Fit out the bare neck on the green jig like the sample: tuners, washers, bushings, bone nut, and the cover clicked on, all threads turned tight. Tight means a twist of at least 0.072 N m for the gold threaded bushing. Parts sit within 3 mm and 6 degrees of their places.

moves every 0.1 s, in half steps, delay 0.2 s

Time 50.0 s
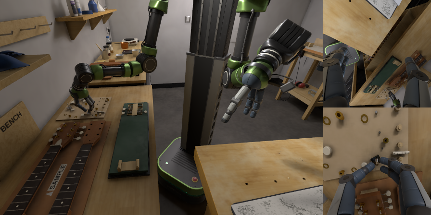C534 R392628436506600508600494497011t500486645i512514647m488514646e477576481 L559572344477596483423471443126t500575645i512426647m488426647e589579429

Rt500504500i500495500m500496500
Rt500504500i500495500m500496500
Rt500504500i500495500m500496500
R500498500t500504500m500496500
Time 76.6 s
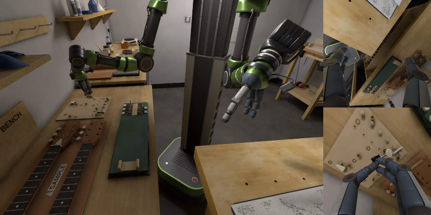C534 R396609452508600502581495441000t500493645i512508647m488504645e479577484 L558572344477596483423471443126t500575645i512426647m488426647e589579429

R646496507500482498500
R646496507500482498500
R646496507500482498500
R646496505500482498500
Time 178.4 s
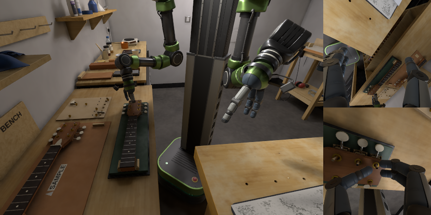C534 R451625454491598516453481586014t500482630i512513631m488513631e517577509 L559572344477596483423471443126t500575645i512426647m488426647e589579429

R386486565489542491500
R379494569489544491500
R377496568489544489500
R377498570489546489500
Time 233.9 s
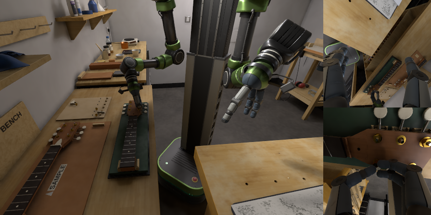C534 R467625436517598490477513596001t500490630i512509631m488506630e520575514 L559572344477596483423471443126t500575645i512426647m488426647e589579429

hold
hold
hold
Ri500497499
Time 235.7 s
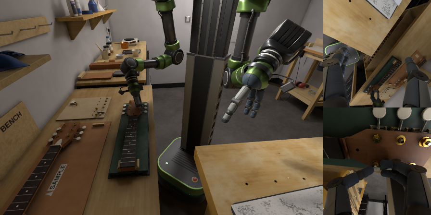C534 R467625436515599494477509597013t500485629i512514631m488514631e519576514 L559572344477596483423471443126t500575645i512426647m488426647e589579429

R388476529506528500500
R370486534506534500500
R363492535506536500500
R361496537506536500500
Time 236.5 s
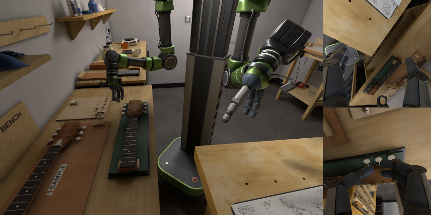C534 R436619443514599494504505600013t500485629i512514631m488514631e506579500 L559572344477596483423471443126t500575645i512426647m488426647e589579429

R362494535506538502500
R362496535506536502500
R362496535504536502500
R362494535504536502500
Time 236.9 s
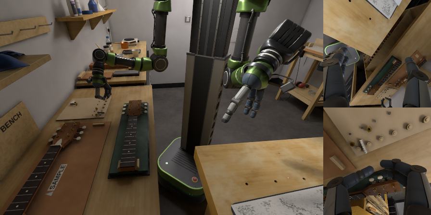C534 R414618449512599495525502597013t500485629i512514631m488514631e492579494 L559572344477596483423471443126t500575645i512426647m488426647e589579429

R362494535504538502500
R362494535506538502500
R361496537506538502500
R363498535504536504500
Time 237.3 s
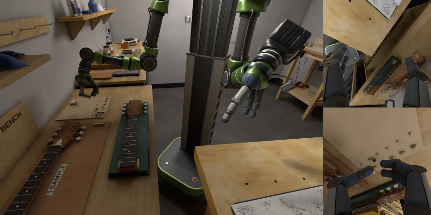C534 R392618454511599495543500590013t500485629i512514631m488514631e476577491 L558572344477596483423471443126t500575645i512426647m488426647e589579429

R384522531504532504500
R410552522502524504500
R447574515502516502500
R475576508
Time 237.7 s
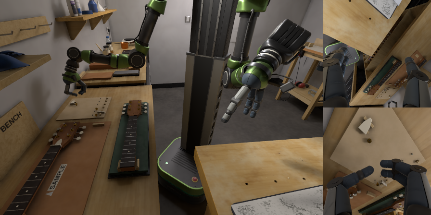C534 R370618460509599495560498580013t500485629i512514631m488514631e460571490 L558572344477596483423471443126t500575645i512426647m488426647e589579429

R494560504
R502540500
R502522500
R502512500
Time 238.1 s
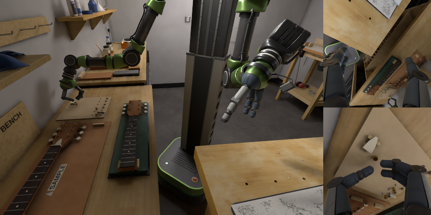C534 R363630462509600495566498575013t500485629i512514631m488514631e455569490 L558572344477596483423471443126t500575645i512426647m488426647e589579429

hold
hold
hold
hold
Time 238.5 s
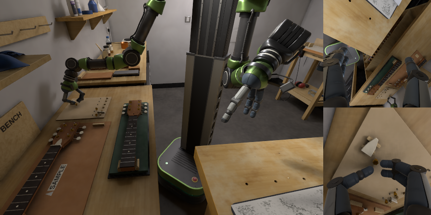C534 R363633462508600495566498575013t500485629i512514631m488514631e455568490 L558572344477596483423471443126t500575645i512426647m488426647e589579429

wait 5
R504498500
R504498498
hold
hold
hold
R502502500
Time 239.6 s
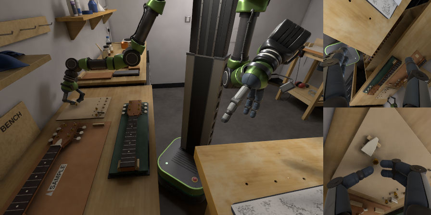C534 R363633461508600495566498575013t500485629i512514631m488514631e455569490 L558572344477596483423471443126t500575645i512426647m488426647e589579429

R500506500
R500510500
R500510500
R502508502
hold
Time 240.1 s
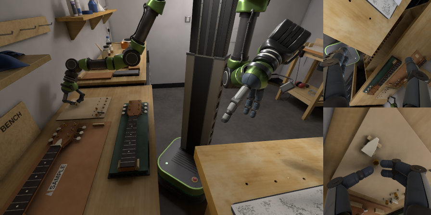C534 R363634461508600495566498575013t500485629i512514631m488514631e455568490 L558572344477596483423471443126t500575645i512426647m488426647e589579429

R502500502500500502500
hold
Rt500505500i500494500m500495500
hold
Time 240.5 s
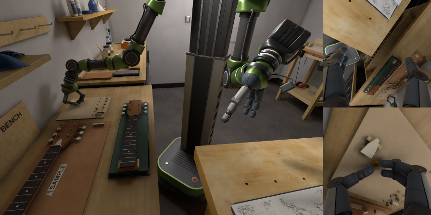C534 R363635461508600495566498575013t500485629i512514631m488514631e455568490 L558572344477596483423471443126t500575645i512426647m488426647e589579429

Rt500505500i500494499m500495499
Rt500505500i500494499m500495499
Rt500505500i500497500m500495500
Rt500499500i500499499m500495500
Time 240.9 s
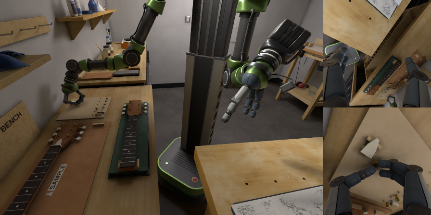C534 R363635461507600495566499575003t500489629i512509631m488510631e455568490 L558572344477596483423471443126t500575645i512426647m488426647e589579429

Rt500502498i500497497m500500499
Rt500503498i500496497m500501499
hold
hold
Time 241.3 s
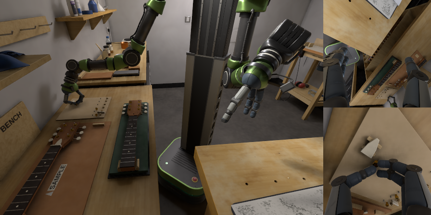C534 R363635461507600495566499575001t500490630i512509631m488506630e455569490 L558572344477596483423471443126t500575645i512426647m488426647e589579429

R504480500
R504456500
R502418500
R510394499500498500500
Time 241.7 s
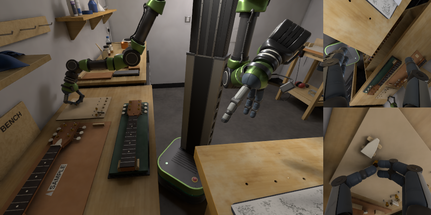C534 R363634461507600495566499575001t500490630i512510631m488507630e455569490 L558572344477596483423471443126t500575645i512426647m488426647e589580429

R544402495500486500500
R585430487502474500500
R619462481502464500500
R636480476500458500500
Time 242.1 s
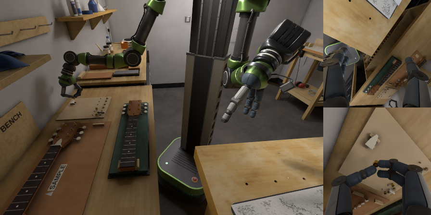C534 R364621461507600495565499576001t500490630i512510631m488507630e457570490 L558572344477596483423471443126t500575645i512426647m488426647e589579429

R642490475500454500500
R644494475500452500500
R644496477500452500500
R642498475500452498500
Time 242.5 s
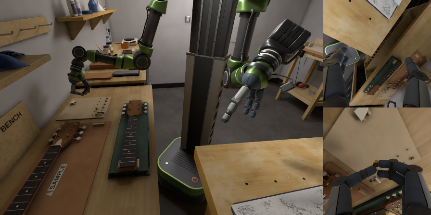C534 R386616457507600498544499590001t500490630i512510631m488507630e475576491 L559572344477596483423471443126t500575645i512426647m488426647e589579429

R642498477500454498500
R642498475500454498500
R642496477500454498500
R644496477500454498500
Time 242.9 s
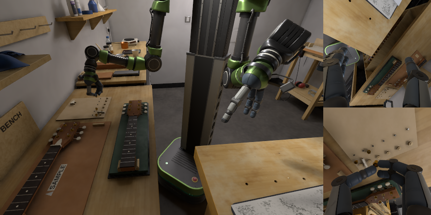C534 R406616453507600500523498597001t500490630i512510631m488507630e487579493 L559572344477596483423471443126t500575645i512426647m488426647e589579429

R642496477500454498500
R642496477500454498500
R640498477500454498500
R636500478500456496500
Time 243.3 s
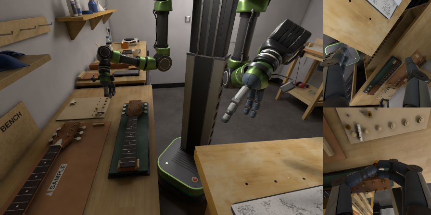C534 R428615449507600502498498600001t500490630i512510631m488507630e502580497 L559572344477596483423471443126t500575645i512426647m488426647e589579429

R609512483500464496500
R577522489498474496500
R542528495498486498500
R520524499
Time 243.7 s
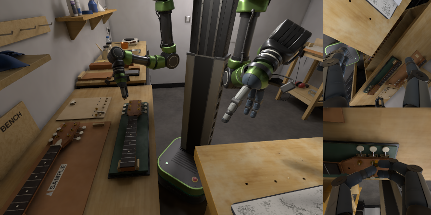C534 R449616445507600505474497597001t500490630i512510631m488507630e512578504 L559572344477596483423471443126t500575645i512426647m488426647e589579429

R506516500
R502510502
hold
hold
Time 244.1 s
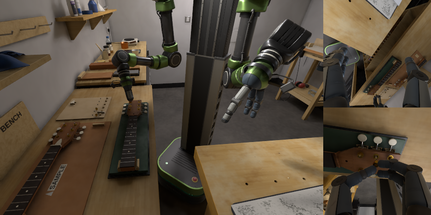C534 R454620445507600504468498595001t500490630i512510631m488507630e515578507 L559572344477596483423471443126t500575645i512426647m488426647e589579429

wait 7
R500500502
hold
hold
R498502502498500494500
R496502502497500490500
